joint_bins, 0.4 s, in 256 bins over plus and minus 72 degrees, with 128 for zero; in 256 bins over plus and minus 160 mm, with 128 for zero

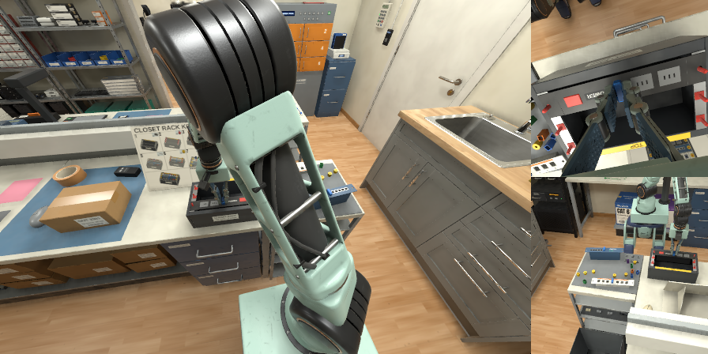R joints -44 25 -22 111 12 47 19, 432 195 129, -1 -1 -100, 7 100 -1, 11. Torso joints 399. Base. Camera -1 119 676, 67 -14 -72, -21 -98 0

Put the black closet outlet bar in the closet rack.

128 128 128 128 128 128 128 43 128 128 128 128
